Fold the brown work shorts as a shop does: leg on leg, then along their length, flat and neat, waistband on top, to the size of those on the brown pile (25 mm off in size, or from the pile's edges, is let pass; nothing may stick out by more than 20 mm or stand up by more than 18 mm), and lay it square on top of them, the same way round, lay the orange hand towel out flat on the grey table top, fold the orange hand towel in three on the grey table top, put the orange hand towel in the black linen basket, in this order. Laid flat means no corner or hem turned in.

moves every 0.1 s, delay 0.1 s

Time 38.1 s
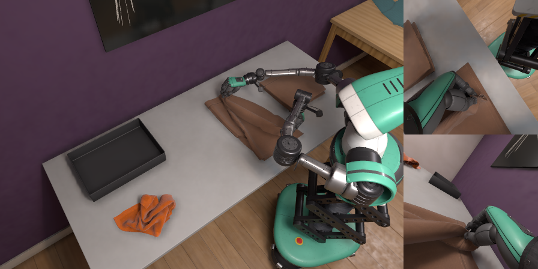C553 R530809547445582487420443482001t516537625i522553627m503552627r487549623l472549609e656767547 L608803481455580460440440447000t516462625i521448626m503452625r488452622l472451610e581745413

R507508506499500503500 L513514508499501502500e512519513
R506508505499500502500 L513514508499501502500e511522510
R505507504500500502500e505513496 L511513507e511521509
R505507503e504513495 L509511506e509514507
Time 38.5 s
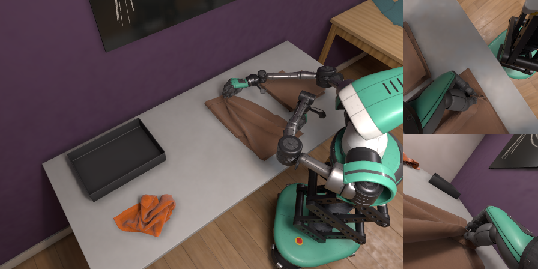C553 R533813550441580486422440483001t516537625i522553627m503552627r487549623l472549609e659772546 L613810484453578459441437449000t516462625i521448626m503452625r488452622l472451610e585753419

R504506503500500501500 L507509505
L505505503
hold
hold
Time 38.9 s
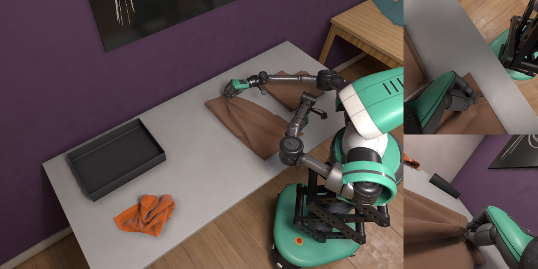C553 R535816551440579486423439482001t516537625i522553627m503552627r487549623l472549609e660776544 L616814486452578459441437449000t516462625i521448626m503452625r488452622l472451610e588757421

hold
hold
hold
R499500499501500498500t505544476i497475488m502487492r500500499l500502501 L499500499502500498500t505458476i497525488m502508495r500498500l500498500
R498500499501500495500t502522490i499491495m501499496r500508500l498509501 L498500498504500495500t502479490i499505498m501496499r499492500l499493500
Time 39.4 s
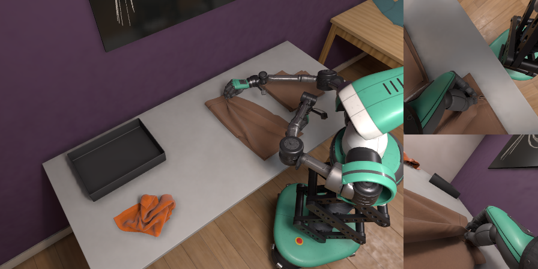C553 R535816551440579486423439482001t515537625i522553627m503552627r487549623l472549609e660776544 L616814486452578459441437449000t516462625i521448626m503452625r488452622l472451610e588757421

R497500499502500492500t500495499i499511500m501513500r500515500l499519501 L498500497505500493500t500506499i500489500m501485501r499482501l499482501
R497501499502500490500t499485500i499516500m501517500r501515499l501521500 L497500497506500493500t499516499i500482499m501482500r500480500l501483500
R497501498502500490500t500482500i499518499m501515499l502514499 L497500497507500492500t500520500i499484498m501483500l501486499
R498501499502500489500i500510499m500508499r501508499l501507499 L496500497507500491500t499514500i500488499r501493499l501493499
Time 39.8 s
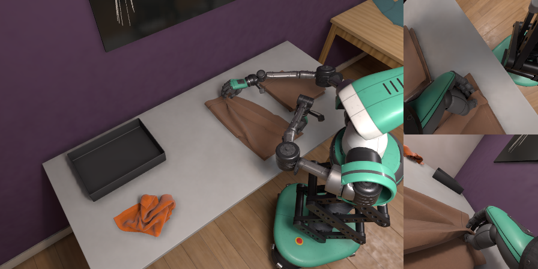C553 R533817550451587488416450481027t515527625i521568626m504569626r487566622l472571610e657769546 L615815485461586467435449444025t515473624i521433625m504433625r487432622l472432610e584761414

R497502499503500489500t500492499i500502499m500502499 L496500497508500491500t500504500i500496500m500496501l500495500
R497501499503500489500t500499500m500499500l500501500 L496500497508500491500i500500501l500497500
R497501498503500489500t500502500 L497501497507500491500i500501500r500499500
R497501499502501490500r500499500l500498500 L497500497506500492500t500499500i500501500
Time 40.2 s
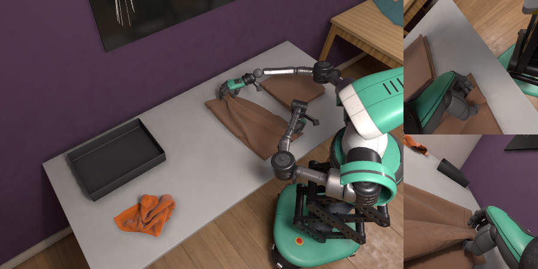C553 R533818550465593492409464479034t515521624i521571625m504571625r488571622l472573609e651763547 L614815485473593477429464439033t515478624i521429626m504429626r488430622l472427609e580765406

R497501498502500492500t500507499i500497499m500498499r500495500l500494500 L497501498506500493500
R498500498502500493500t501510498i500495499m500497499 L498500499505500495500
Rr500496500 L499500499502500497500
Rt500504500i500498500
